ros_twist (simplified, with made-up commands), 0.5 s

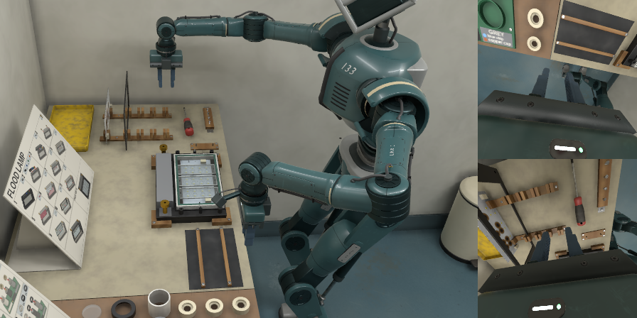R 588 -429 187, 0 0 -100, -100 -1 0, 30. L 401 337 179, 1 0 -100, -1 -100 0, 32. Base. Camera 606 1291 1124, -14 -79 -59, -99 12 7

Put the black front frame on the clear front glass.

right_twist: {linear: {x: 0.001, y: 0.000, z: -0.001}, angular: {x: 0.00, y: 0.00, z: 0.00}}
right_gripper: {position: 0.030}
left_twist: {linear: {x: 0.000, y: 0.000, z: 0.000}, angular: {x: 0.00, y: 0.00, z: 0.00}}
left_gripper: {position: 0.032}
cmd_vel: {linear: {x: 0.201, y: -0.007}, angular: {z: -0.007}}
